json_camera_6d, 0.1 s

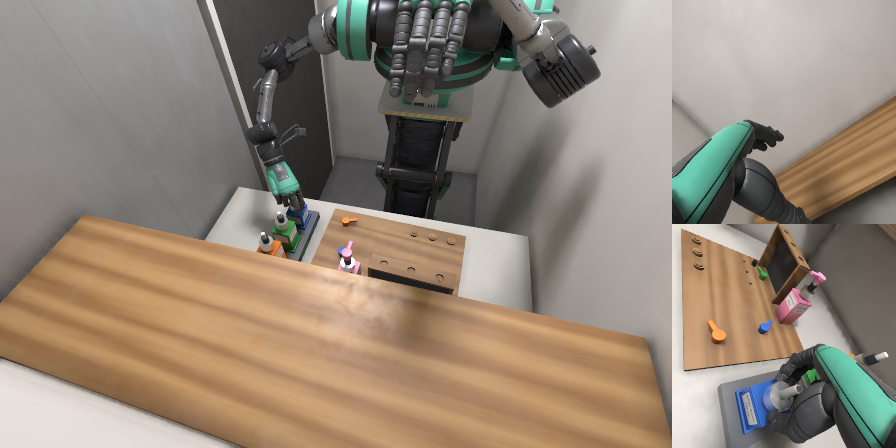R -124 -62 1005, 7 61 79, 46 68 -56, 32, tips 13 23 124, 24 70 125, 7 70 125, -9 40 61, -21 39 55. L 88 -172 420, -7 92 40, 28 -36 89, 96, tips 15 12 123, 21 -106 124, 4 -106 125, -13 -107 122, -28 -104 102. Base. Camera 855, -8 -62 -78
{"right": {"position": [-0.124, -0.062, 1.005], "rotation": [0.884, -0.405, 0.234, 0.463, 0.685, -0.563], "gripper": 0.032, "thumb": [0.013, 0.023, 0.124], "index": [0.024, 0.070, 0.125], "middle": [0.007, 0.070, 0.125], "ring": [-0.009, 0.040, 0.061], "little": [-0.021, 0.039, 0.055]}, "left": {"position": [0.088, -0.172, 0.420], "rotation": [-0.957, -0.176, 0.230, 0.280, -0.363, 0.889], "gripper": 0.096, "thumb": [0.015, 0.012, 0.123], "index": [0.021, -0.106, 0.124], "middle": [0.004, -0.106, 0.125], "ring": [-0.013, -0.107, 0.122], "little": [-0.028, -0.104, 0.102]}, "base": [0.000, 0.000, 0.000]}

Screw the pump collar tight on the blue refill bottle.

{"right": {"position": [-0.124, -0.063, 1.004], "rotation": [0.563, -0.676, 0.475, 0.823, 0.410, -0.393], "gripper": 0.038, "thumb": [0.013, 0.020, 0.124], "index": [0.024, 0.073, 0.125], "middle": [0.007, 0.074, 0.125], "ring": [-0.010, 0.040, 0.061], "little": [-0.021, 0.039, 0.054]}, "left": {"position": [0.088, -0.172, 0.420], "rotation": [-0.957, -0.176, 0.230, 0.280, -0.363, 0.888], "gripper": 0.096, "thumb": [0.015, 0.012, 0.123], "index": [0.021, -0.106, 0.124], "middle": [0.004, -0.106, 0.125], "ring": [-0.013, -0.107, 0.122], "little": [-0.028, -0.104, 0.102]}, "base": [0.000, 0.000, 0.000]}
